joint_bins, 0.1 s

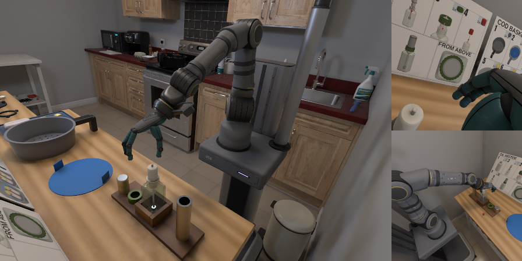R joints -33 -6 -38 124 -31 20 57, 490 -48 188, 20 18 -96, 83 -55 7, 59, tips 12 3 104, 18 75 105, 3 75 105. Torso joints 579. Base. Camera 770 317 500, -72 -53 -46, -62 78 7

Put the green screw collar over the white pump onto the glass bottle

124 132 120 126 146 128 96 188 128 128 128 128 128 128 128 128 128 128 128 128 128
